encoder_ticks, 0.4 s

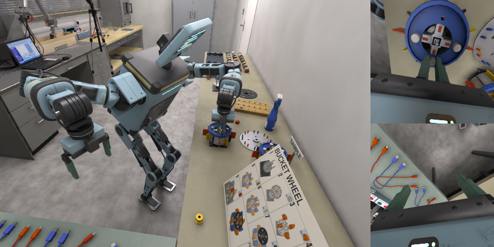R joints 75 124 -37 110 117 -93 -2, 273 -577 240, 0 0 -100, 0 100 0, 110. L joints 131 15 -98 95 99 -84 15, 486 12 102, 1 -1 -100, 90 44 1, 14. Torso joints 357. Base. Camera 753 -788 708, -43 70 -57, 84 54 3
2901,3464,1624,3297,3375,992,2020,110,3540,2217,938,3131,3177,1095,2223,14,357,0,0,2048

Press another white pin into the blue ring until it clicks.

2896,3461,1629,3294,3374,990,2021,110,3519,2215,924,3127,3159,1108,2222,0,357,0,0,2048
